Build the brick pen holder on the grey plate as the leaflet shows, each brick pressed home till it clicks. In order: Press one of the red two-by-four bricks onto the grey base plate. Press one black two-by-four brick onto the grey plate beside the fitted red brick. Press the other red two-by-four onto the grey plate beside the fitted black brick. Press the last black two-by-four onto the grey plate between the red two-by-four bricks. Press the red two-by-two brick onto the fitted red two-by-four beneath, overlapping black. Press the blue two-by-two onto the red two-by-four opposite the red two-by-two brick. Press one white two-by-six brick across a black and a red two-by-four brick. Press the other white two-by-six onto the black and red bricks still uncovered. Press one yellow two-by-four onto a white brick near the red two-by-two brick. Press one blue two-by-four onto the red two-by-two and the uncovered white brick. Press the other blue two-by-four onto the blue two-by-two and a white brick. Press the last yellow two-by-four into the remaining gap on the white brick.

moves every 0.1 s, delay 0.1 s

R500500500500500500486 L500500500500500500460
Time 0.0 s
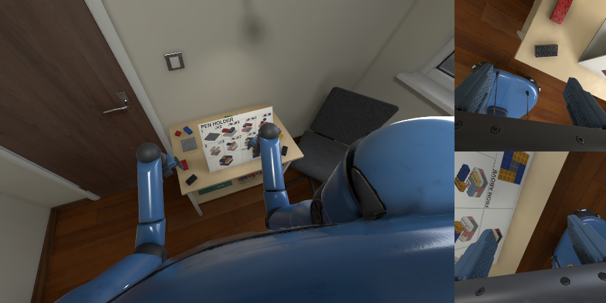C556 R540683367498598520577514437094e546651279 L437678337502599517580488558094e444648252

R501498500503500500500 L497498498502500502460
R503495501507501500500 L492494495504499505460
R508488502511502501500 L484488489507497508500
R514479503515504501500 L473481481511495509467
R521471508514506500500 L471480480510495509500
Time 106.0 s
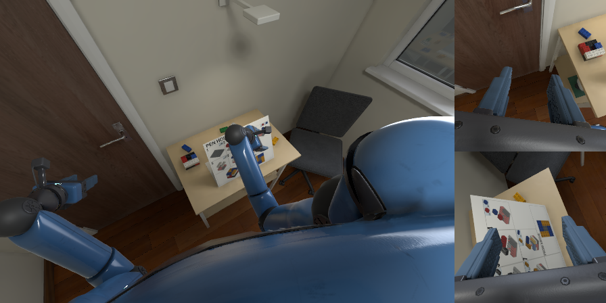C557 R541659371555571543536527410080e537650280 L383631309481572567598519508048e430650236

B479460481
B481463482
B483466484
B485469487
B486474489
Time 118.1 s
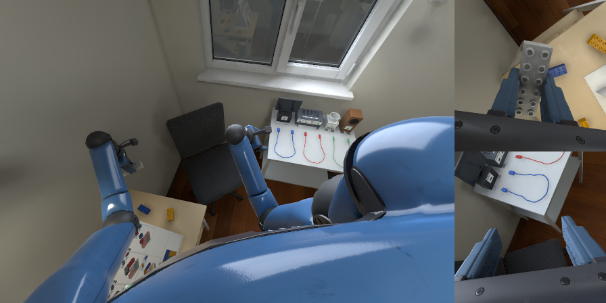C556 R542659371556571543536527410080e540650280 L389680347503600504554502416030e423634273

L517473531499493498500
L513480522499494499500
L507489511
L502496503500499500500
hold
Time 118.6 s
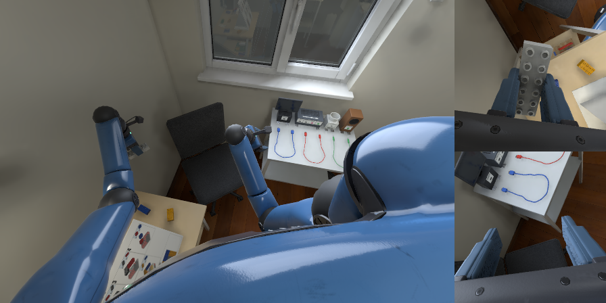C557 R542659371556571543536527410080e540650279 L397667361504600503563500422030e423624286

hold
B499500501
B492502508
B480504522
B465506538
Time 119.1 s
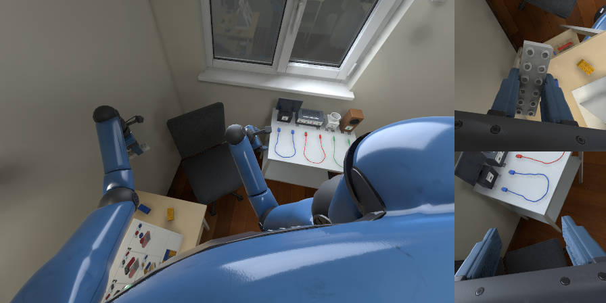C557 R542659370556571543536526410080e540650278 L397668361504600503563500423030e423624285

B453508550
B445510558
B442510562
B444509561
B450507554
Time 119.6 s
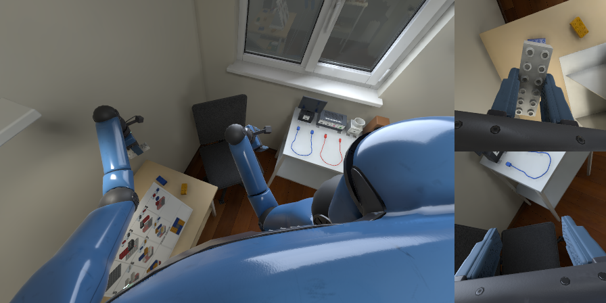C556 R542659371556571543536527410080e541650281 L398667361504600503563500423030e424624287

B460506544
B473504531
B488502515
B496503507
B494509511
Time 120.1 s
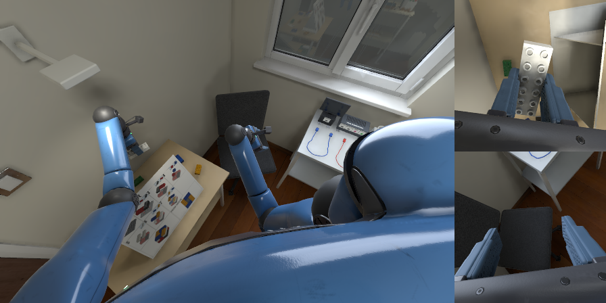C556 R541659372556571544536527411080e540651282 L397667362504600504563501423030e423624288

B487517522
B480524533
B474530541
B469534546
B467536549
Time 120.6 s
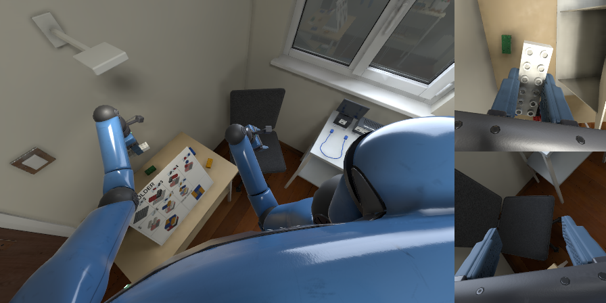C557 R541660370555571543535526410080e539650277 L397668360504600503563499423030e423624284

B468535550
B470533548
B474529543
B478525536
B483519528
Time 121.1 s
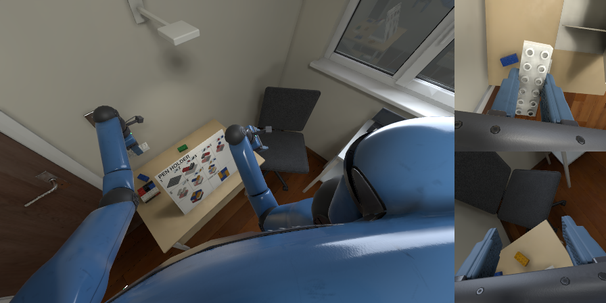C556 R542659371556571543536527410080e541650280 L397668361504600504563500423030e424624286

B489513518
hold
hold
hold
hold
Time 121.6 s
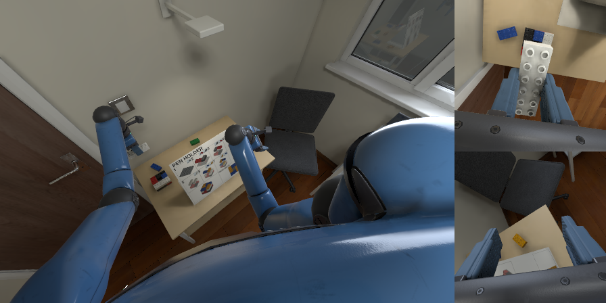C556 R542659371556571544536527411080e541651281 L398667362505600504563500423030e424624287

hold
hold
hold
hold
hold
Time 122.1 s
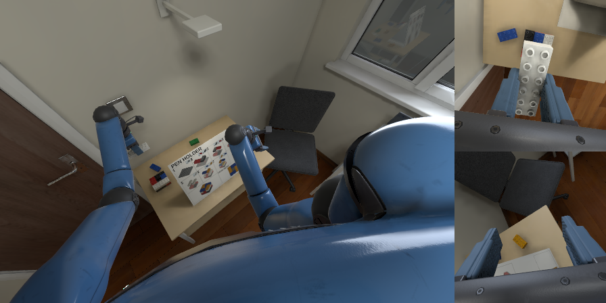C556 R542659371556571543536527410080e541650280 L397667361504600503563500423030e424624286

hold
hold
R500502500 L500502500
R499506498e500507500 L499506499e500507500
R499511498e500513500 L499511498e500513500
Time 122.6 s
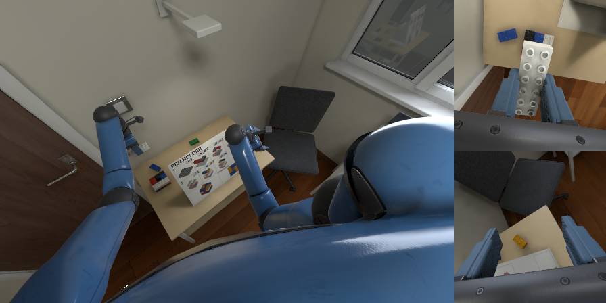C557 R541660371555571543536527410080e540650279 L397668361504600503563500423030e423624285

R500515500e500518501 L500516499e500518500
R501519501e500520500 L500520501e500520500
R501524501e501522499 L501524501e500522500
R500526500e501521498 L500525500e500522499
R500523499e501520499 L500523499e500521499
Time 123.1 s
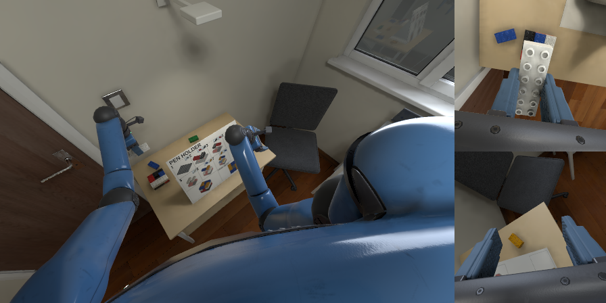C557 R542660371556571543536527410080e540651279 L397668361504600503563500423030e423624286

R500520499e500520500 L500519499e500520500
R500519499e500520500 L500519499e500520500
R500520500e500520500 L500520500e500520500
R500520500e500520500 L500519500e500520500
R500520500e500520500 L500520500e500520500
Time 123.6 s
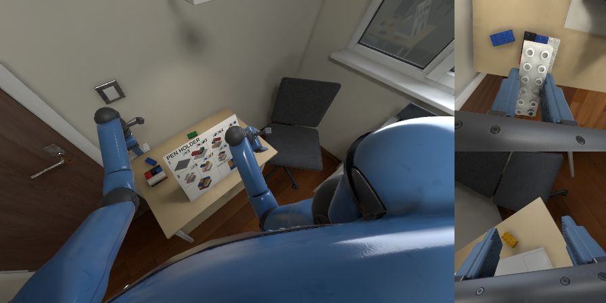C556 R542661371556571543536527410080e541651279 L397669361504600503563500423030e423624286

R500519500e500520500 L500519500e500520500
R500520500e500520500 L500520500e500520500
R500519500e500520500 L500519500e500520500
R500520499e500520500 L500520499e500520500
R500519500e500520500 L500519500e500520500
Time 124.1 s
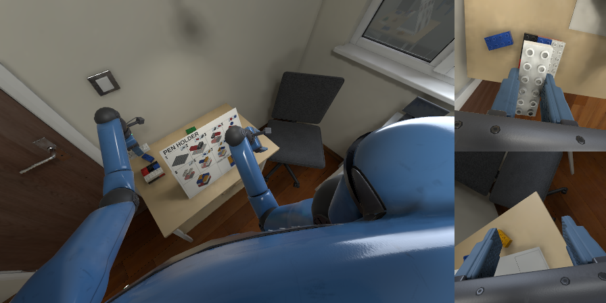C556 R542661371556571543536527410080e540651279 L397669361504600503563500423030e423624286

R500520500e500520500 L500519500e500520500
R500519500e500520500 L501519500e500520500
R500519499e500520500 L501520499e500520500
R500519499e500520500 L500519499e500520500
R500519500e500520500 L500519500e500520500
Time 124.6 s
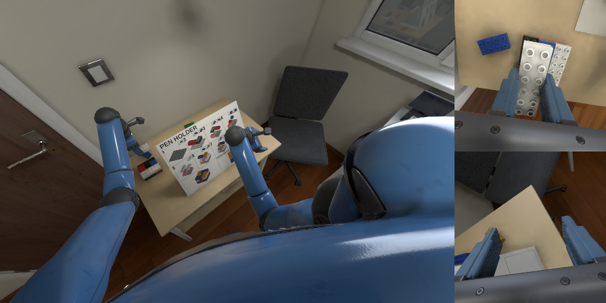C556 R542661371556571543536527410080e540651279 L397669361504600503563500423030e423624286

R500519500e500520501 L500519500e500520500
R500520500e500520500 L500520500e500520500
R500519500e500520500 L500519500e500520500
R500517500e500520501 L500517500e500520500
R500514500e499520502 L500513500e500519501
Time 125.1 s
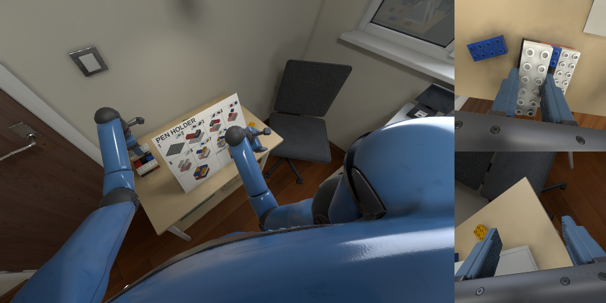C557 R541661371556571543536527410080e540651279 L397669361504600503563500423030e423624286

R501509500e499514502 L500509500e500514501
R501504500 L500504500
hold
hold
hold
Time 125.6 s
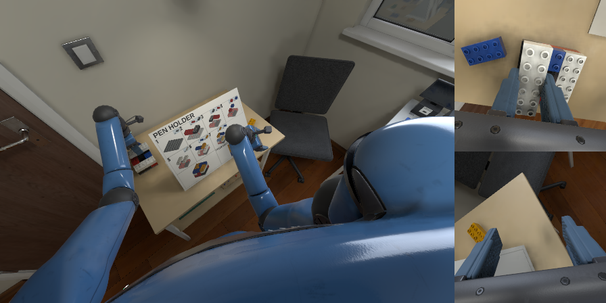C557 R542659371556571543536527410080e540650279 L397667361504600503563500423030e423624286

hold
L496504499500501500500
L493507499500503500500
L495507499
L498506499
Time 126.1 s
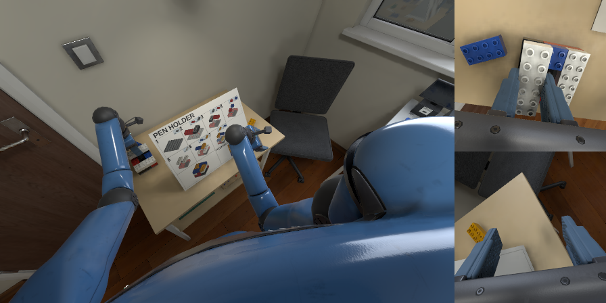C557 R542659371556571543536527410080e540650279 L396669361504600503562500421030e422624286

L500504500
hold
hold
hold
L499501500
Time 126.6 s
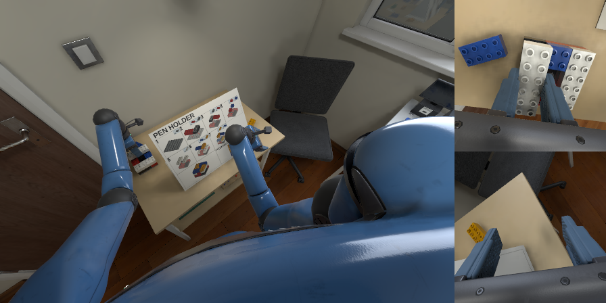C556 R542659371556571543536527410080e540650279 L395671361504600503561500421030e422624286

L498502501
L499506501
L500511500500499500500
L501511499
L501507499
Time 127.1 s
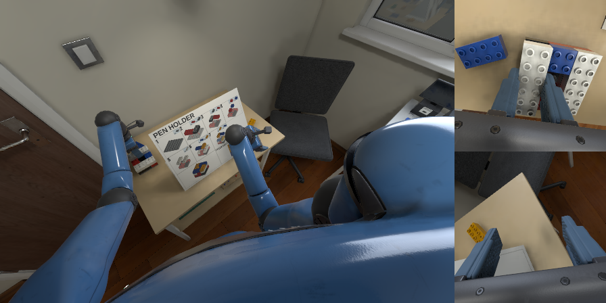C556 R542659371556571543536527410080e540650279 L395674361504600503562500421030e422624286

L500505499
L500506499
L500510500
L500514500
L500517500
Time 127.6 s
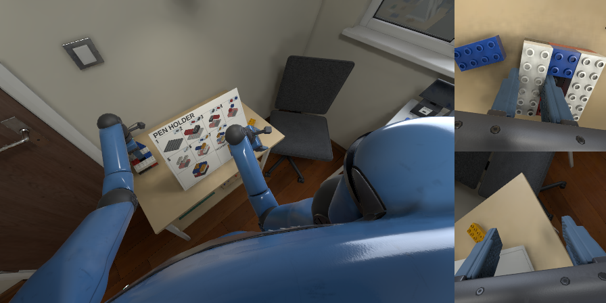C556 R541659371555571543535527410080e540651280 L394677362504600503562500421030e422624286

L500519500
L500520499
hold
R498501502
hold
L500516500
L500509500500500500500
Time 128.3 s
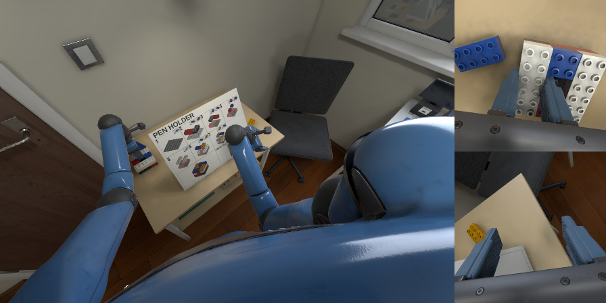C556 R541659371555571544535527411080e539651281 L394678362504600504562501421030e421624287

L500501500500500500511
L500500500
hold
hold
L501499499
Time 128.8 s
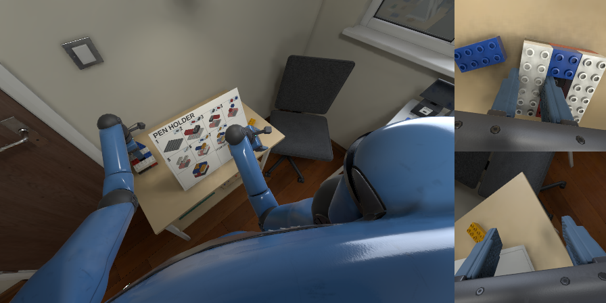C557 R542659371556571543536527410080e540650279 L395677361504600504562501421033e423625285

hold
L500498500
L500487500
L499475503501499499539
L496472512505495496500
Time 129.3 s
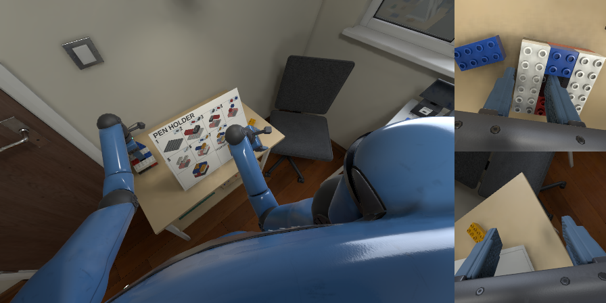C557 R542659371556571543536527410080e540650279 L395675361504600504562501421041e423625285

L492476521509490492500
L490484524511488491500
L489492523511488490500
L489498521510487490500
L490502519510487491500
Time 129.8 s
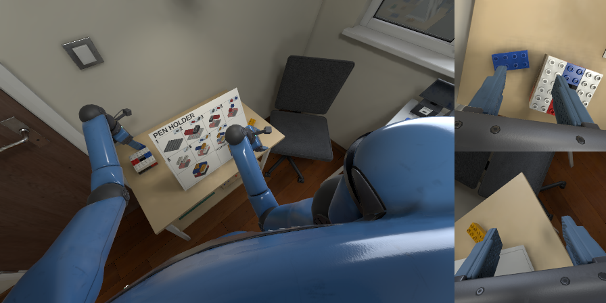C557 R542659371556571543536527410080e540650279 L391665371515597521575503433068e417619288

L492510515511487492500
L495517511511487492500
L498522506508489494500
L499522503506492496500
L500514501
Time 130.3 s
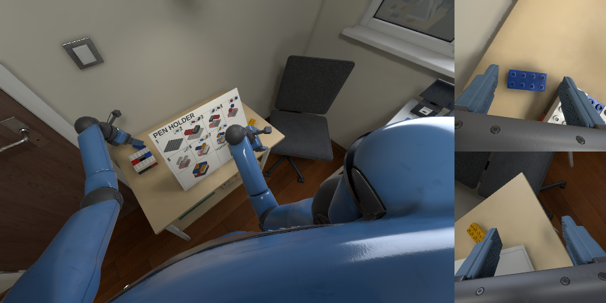C556 R542659371556571543536527410080e540650279 L387671379522588542588500453080e414621284

hold
hold
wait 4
L500500499
hold
L500500500
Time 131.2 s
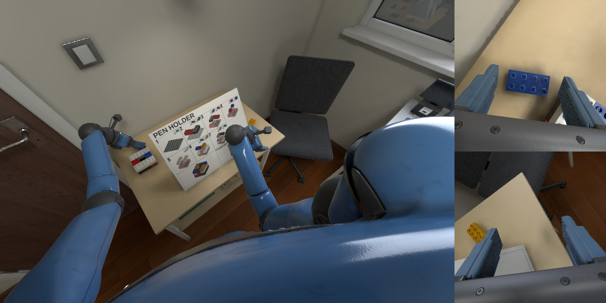C556 R542659371556571543536527410080e540650279 L387675379522587545590500456080e414623283

hold
hold
R503500501503498497500 L500488498501499500500
R505501501506497494500 L501477494502499501500
R506501501509495492500 L502477482505498502500
R506500502510493490500 L503481470508496503500
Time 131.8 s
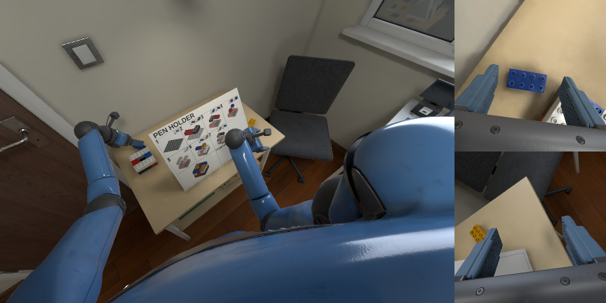C557 R543660371558565549540530413080e541651276 L387668377520586547590502457080e415625281

R504499502510491489500 L505485460509494503500
R500499502510490488500 L507488453508493502500
R498499502510489488500 L508491450506493500500
R495499503509488489500 L508492450504493499500
R495497504509488489500 L508493449503492498500
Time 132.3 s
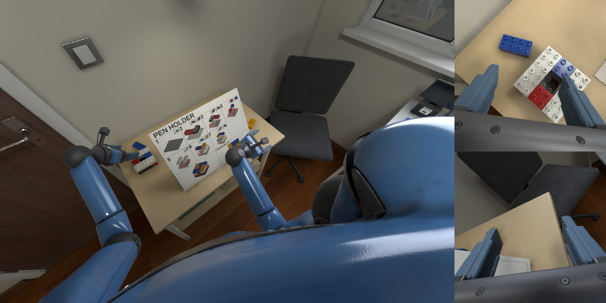C556 R544659373558541570562534429080e547652265 L390661353511579561595511469080e425643258

R497495505509488489500 L507494448502491497500
R499492507510488489500 L507494448501490496500
R501490508510489489500 L507494448500489496500
R503489509509489489500 L506494449500489496500
R505487510509489488500 L506494449500488497500
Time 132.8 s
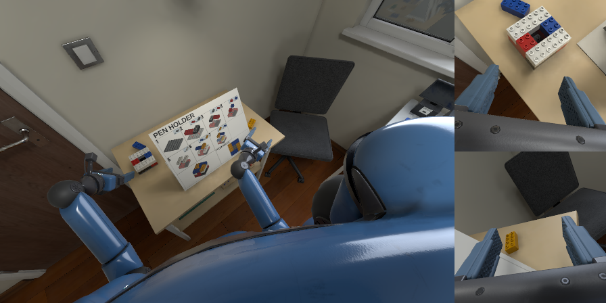C556 R543656376547516587582529451080e552651256 L394657325503576564599506488080e437651236

R508487510509490487500 L506494449500488497500
R510488511508490486500 L506495449500487497500
R513490513506490486500 L505496456500488497500
R517493514504490486500 L503497467500491497500
R522501518501489486500 L501499481499494498500
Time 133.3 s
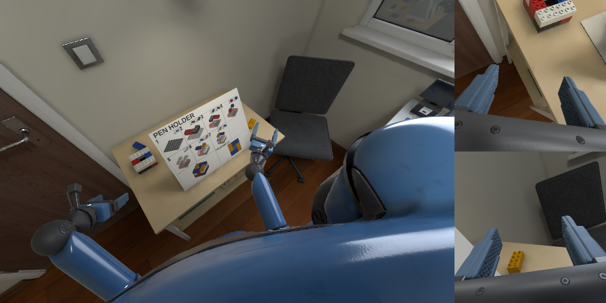C556 R548649383530493595595512471080e552650250 L397654300493576565600501510080e453651220

R526508522497489488500 L500500493
R524512527495487492500
R519513529495484496500
R511512527494483498500
R501509524495482497500
